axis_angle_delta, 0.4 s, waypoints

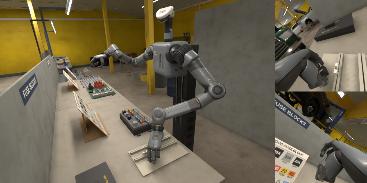R 602 -246 433, 40 1 -92, 92 0 40, 13, tips 17 26 108, 26 67 109, 6 44 75, -13 41 67. L 378 465 45, 1 0 -100, -54 -84 0, 41, tips 17 -18 123, 26 -75 124, 6 -75 125, -13 -40 66. Base. Camera 587 1027 626, -24 -91 -33, -96 28 -6

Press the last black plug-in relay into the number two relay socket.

right position: 0.0 0.0 0.0; gripper: 1.3; thumb: 0.0 0.0 0.0; index: 0.0 0.0 0.0; middle: 0.0 0.0 0.0; ring: 0.0 0.0 0.0
left position: -0.1 0.1 -0.3; gripper: 3.1; thumb: 0.0 -0.5 0.0; index: 0.0 0.4 0.0; middle: 0.0 0.5 0.0; ring: 0.0 0.0 0.0
base: 0.0 0.0 0.0
